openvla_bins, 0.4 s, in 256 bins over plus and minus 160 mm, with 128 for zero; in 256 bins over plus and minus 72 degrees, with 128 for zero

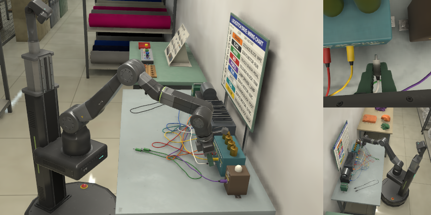R 214 238 1510, 24 86 45, 8 44 -89, 12. Base. Camera 921, 5 -90 -43

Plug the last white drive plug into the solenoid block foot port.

136 135 132 128 129 128 0 128 128 128
